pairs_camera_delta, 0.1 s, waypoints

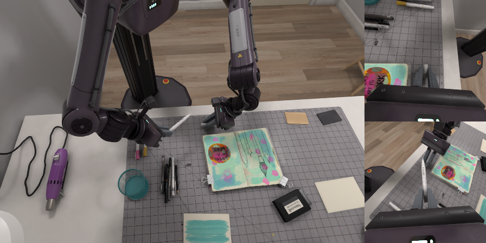R -50 33 646, 56 12 82, 63 57 -52, 10. L 97 9 782, -56 41 72, -4 -88 47, 12. Camera 718, 1 -47 -88

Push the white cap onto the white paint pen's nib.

R: position x=-15 y=-14 z=-16 rotation rx=+5.6 ry=-2.3 rz=+6.0 grip=-10 | L: position x=-5 y=-25 z=-45 rotation rx=-0.1 ry=+0.0 rz=-0.1 grip=-12
